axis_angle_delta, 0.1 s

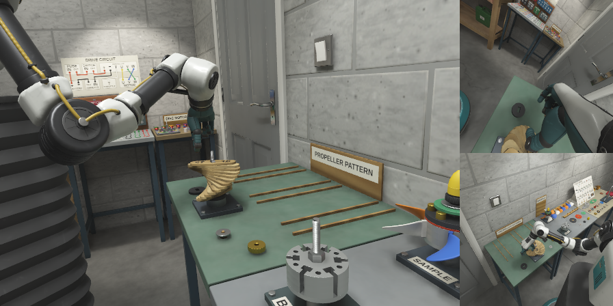R 433 -245 149, -3 4 -100, 66 76 1, 39, tips 15 10 115, 15 84 117, 6 44 74, -10 40 66, -21 39 59. Base. Camera -148 -867 322, 74 63 -22, 64 -77 -7

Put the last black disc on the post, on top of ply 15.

position: 1.6 4.0 -2.1; rotation: 0.02 0.04 1.00 11.1; gripper: 3.8; thumb: 0.0 0.1 -0.1; index: 0.0 0.0 -0.1; middle: 0.0 0.0 0.0; ring: 0.0 0.1 -0.1; little: 0.0 0.0 0.0
base: 0.0 0.0 0.0
